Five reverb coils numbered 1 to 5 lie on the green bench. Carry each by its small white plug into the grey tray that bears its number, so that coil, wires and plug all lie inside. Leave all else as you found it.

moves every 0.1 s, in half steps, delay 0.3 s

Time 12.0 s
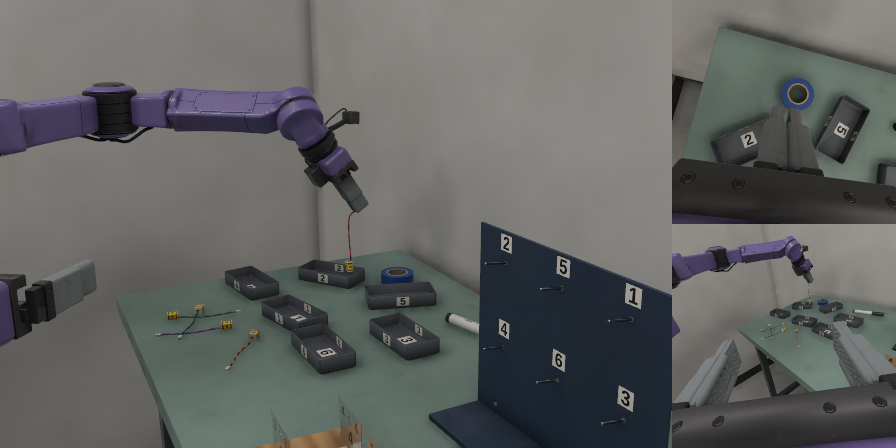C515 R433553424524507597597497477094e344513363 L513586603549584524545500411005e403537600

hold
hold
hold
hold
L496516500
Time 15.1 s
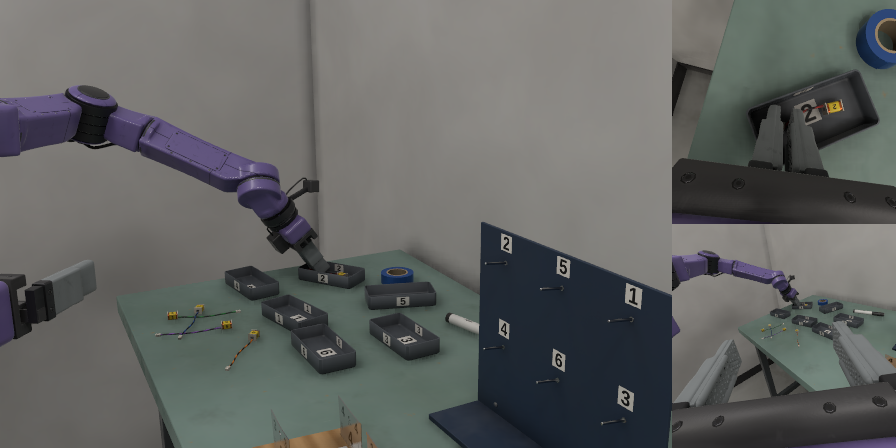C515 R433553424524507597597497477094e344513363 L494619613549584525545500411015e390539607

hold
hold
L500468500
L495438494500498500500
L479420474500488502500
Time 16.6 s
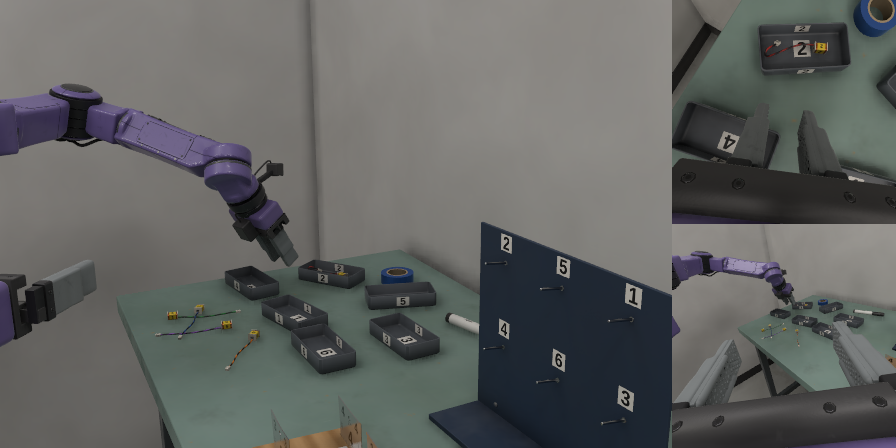C515 R433553424524507597597497477094e344513363 L474607589535586536572500430032e384538609

L406506391495456507500
L406506391494456505500
L404504392492456505500
L406504389492458503500
L408508393492458503500
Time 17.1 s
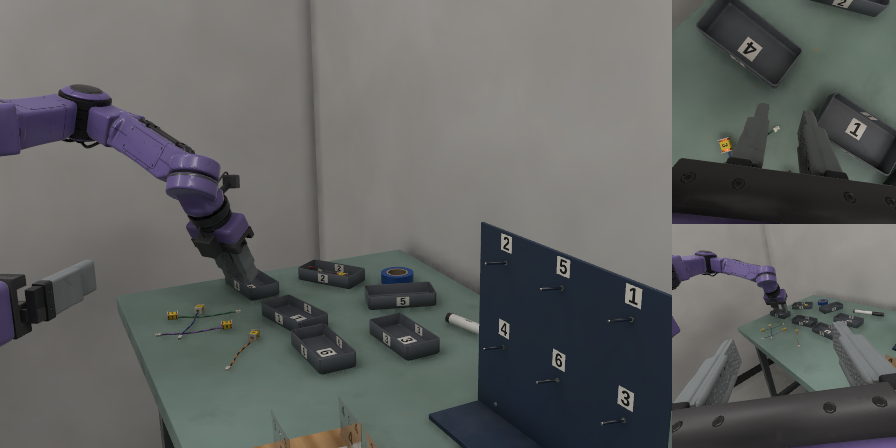C515 R433553424524507597597497477094e344513363 L456607569522589541588500453032e391539607

L424524414494458503500
L443538438494460505500
L466536465494470505500e528514479
L482524484496482502500
hold
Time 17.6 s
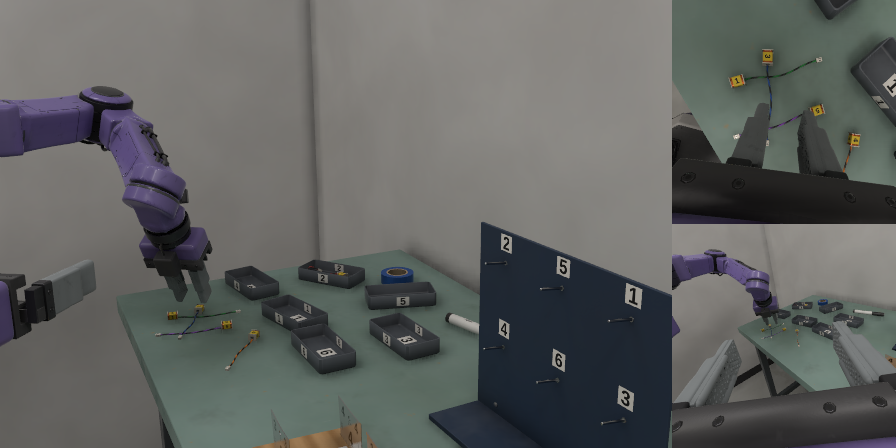C515 R433553424524507597597497477094e344513363 L440609549510591541598499479032e402540601

hold
hold
hold
L500500500500500500481
L500500500
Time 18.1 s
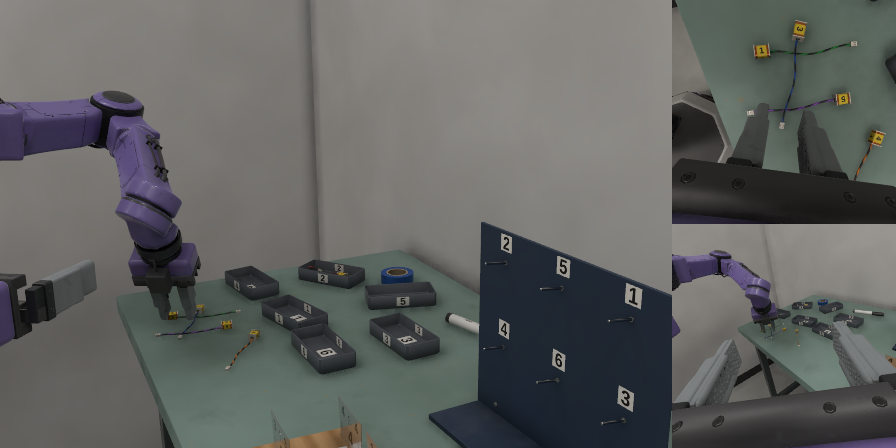C515 R433553424524507597597497477094e344513363 L437613546504592540599500489032e404541600

hold
hold
L500502500
L502518500500502500500
L504536502
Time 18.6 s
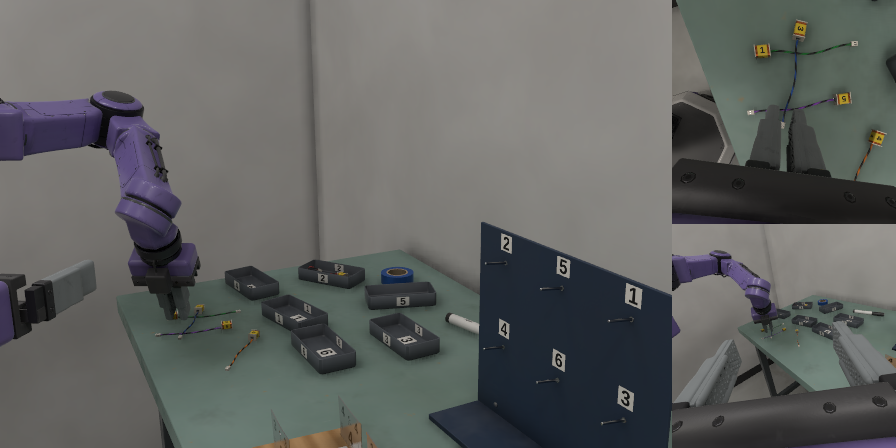C515 R433553424524507597597497477094e344513363 L437613546504592540599500489013e404541600

L504544502500504500500
L502540500500504500500
L500530500
L500520500
L500512500
hold
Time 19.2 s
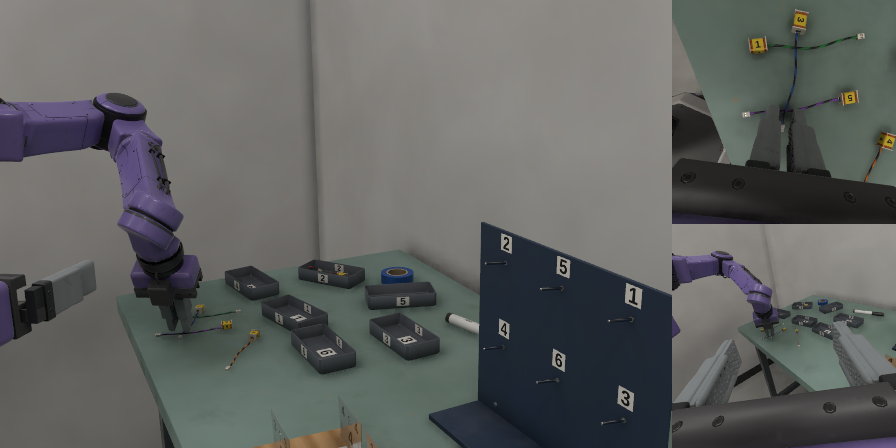C515 R433553424524507597597497477094e344513363 L437619546505591540599500487013e406543598

hold
L500502500500500500487
hold
hold
hold
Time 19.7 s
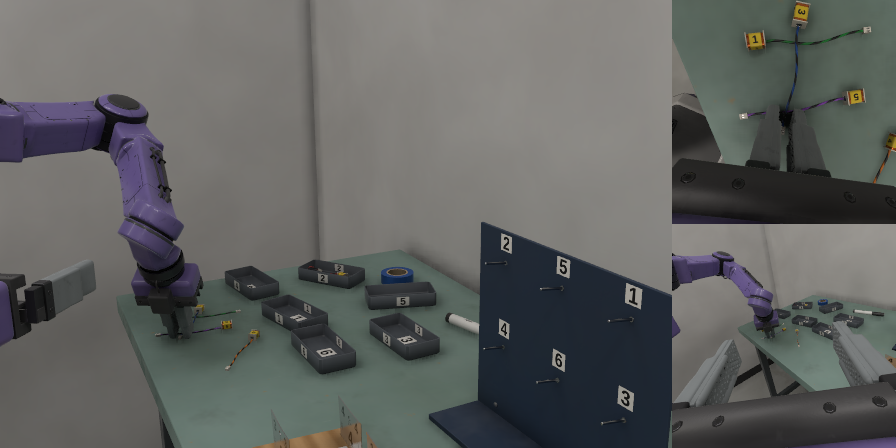C515 R433553424524507597597497477094e344513363 L437621546505591540599500487013e406543598

hold
hold
L501490508
L502476516500502500500
L503454532500504500500
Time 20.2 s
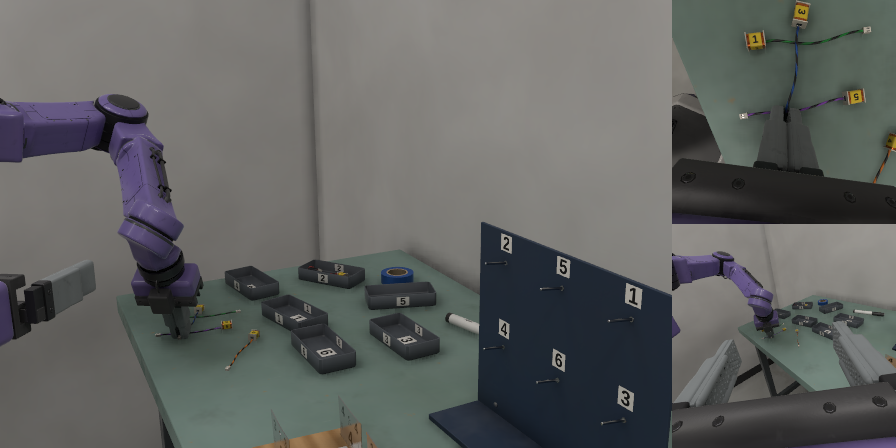C515 R433553424524507597597497477094e344513363 L437621546505591540599500487005e406543598

L505436546500510500500
L507416562502516500500
L510402573504522500500
L514392575506528499500e408476544
Re502496502 L520388570508534497500e415476533
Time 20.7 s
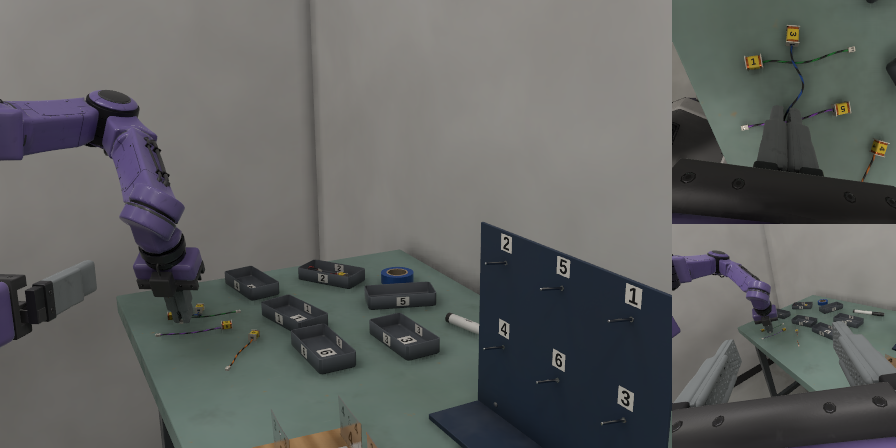C515 R433553424524507597597497477094e344513363 L438613552507592540598500483005e398540603

L534392553508540497500
L550402533510542497500
L572418510510542497500
L594436492508542497500
L614460476508542495500
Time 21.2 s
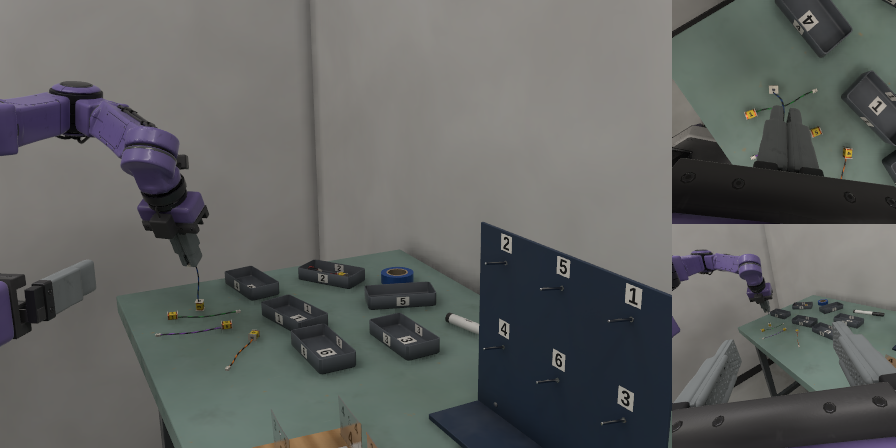C515 R433553424524507597597497477094e344512363 L444591565519590540591500459005e384536609

L631480466506542495500
L638494459505542493500
L644500456505544493500
L644502455505544493500
L646502454505544493500
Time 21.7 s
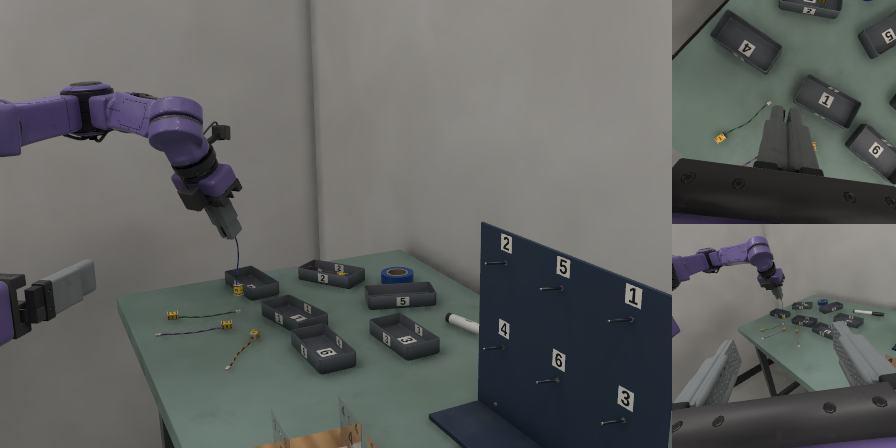C515 R433553424524507597597497477094e344512364 L466584560531587537576501435005e395537605

L646502454503542492500
L644504455503542492500
L644504456503542492500e562512443
L642504457503544492500e560516441
L630504460501540492500
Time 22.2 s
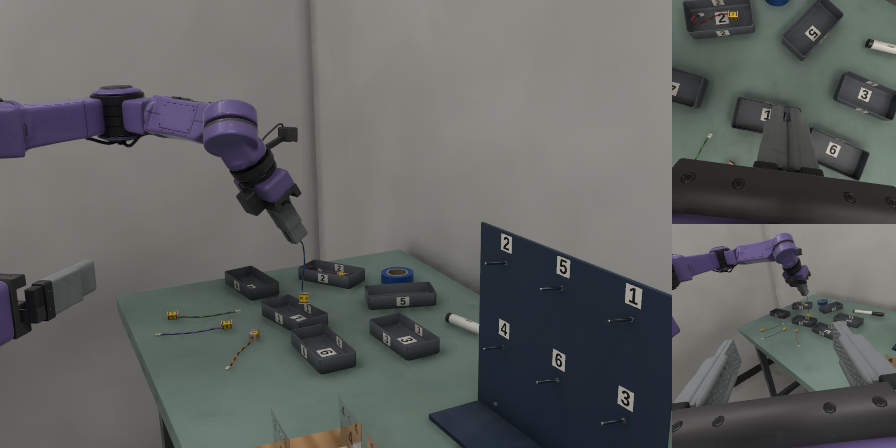C515 R433553424524507597597497476094e344512364 L492585552542585531558501418005e410538595

L613504464501534492500
L587504471501526494500
L566500477501520494500
L541500486500514496500
hold
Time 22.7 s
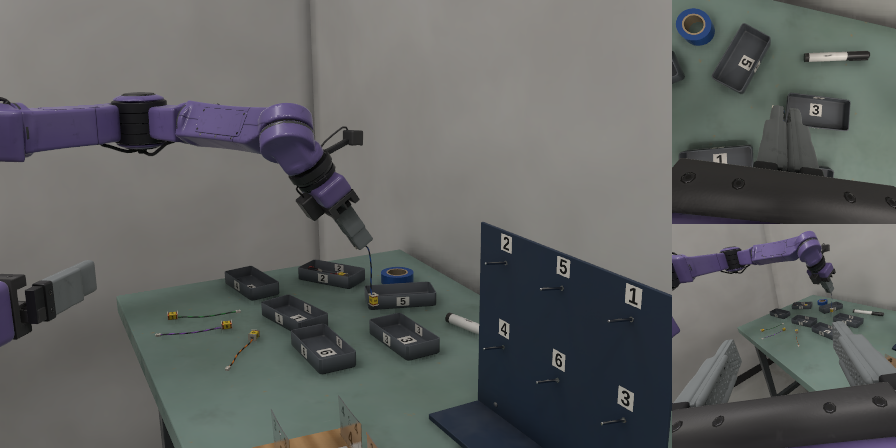C515 R433553424524507597597497476094e344512364 L517586544552583520535501406005e420540584

hold
hold
hold
L500500500
hold
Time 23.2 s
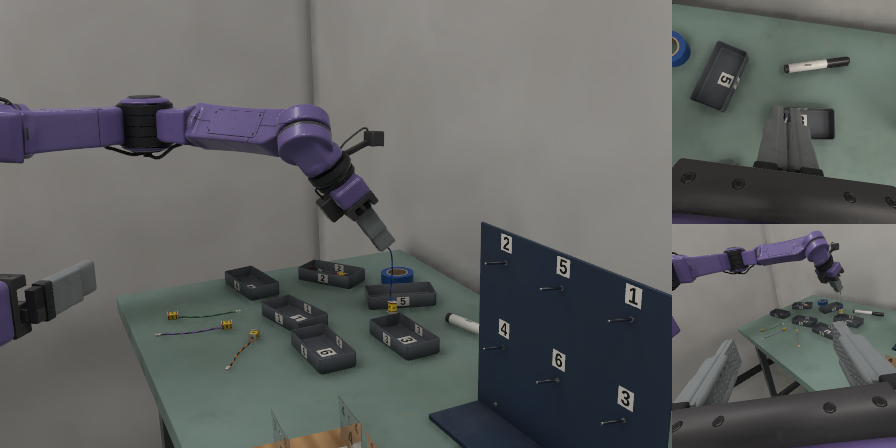C515 R433553424524507597597497477094e344512364 L521586543554582517530500405005e422541582

hold
hold
hold
hold
hold
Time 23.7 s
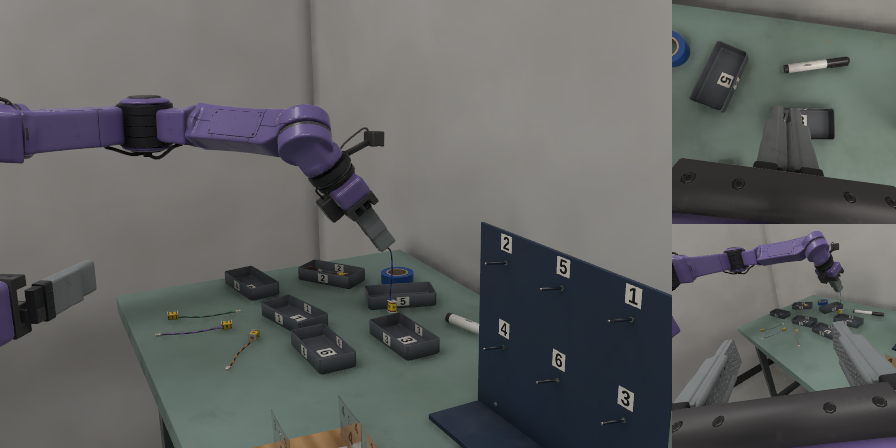C515 R433553424524507597597497477094e344512364 L521586543554582517530500405005e422541582

L500504500
L498520500
L498538500
L503548490
L511546475
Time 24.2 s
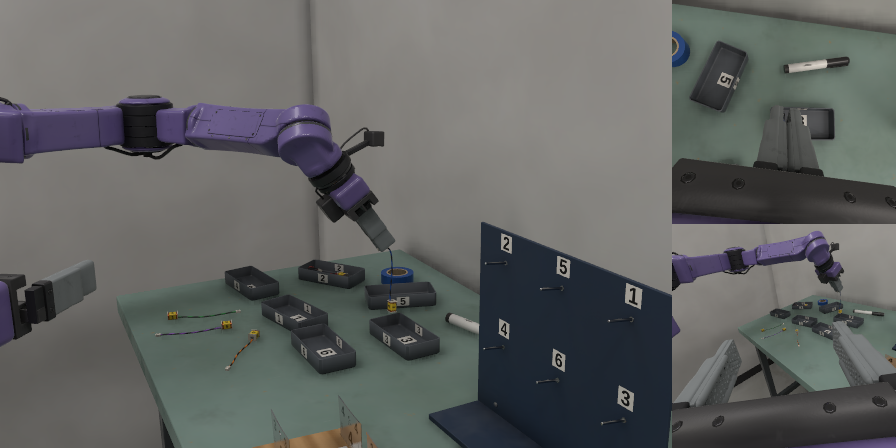C515 R433553424524507597597497477094e344512364 L521586543554582517530500405005e422541582

L525534451
L539528430
L547530415
L549538410
L540556421
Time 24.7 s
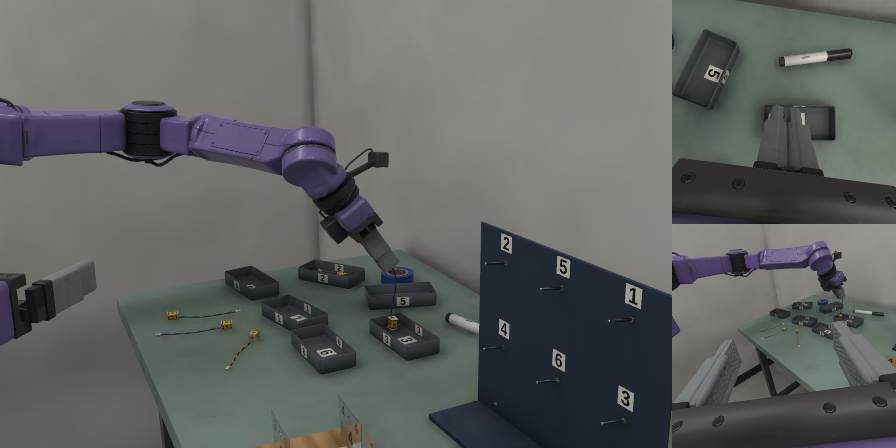C515 R433553424524507597597497477094e344512364 L525595536554583517530500405005e426543576

L530570439
L515576470
L504576496e500538480
L497570512e496534496
L498564516e494534499
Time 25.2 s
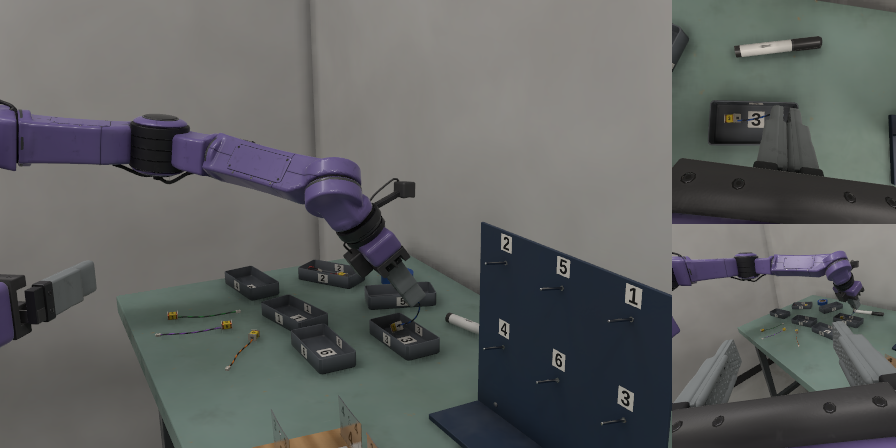C515 R433553424524507597597497477094e344512364 L531606523554583517530500405005e432548560

L499556514
L503548508
L502532504
hold
hold
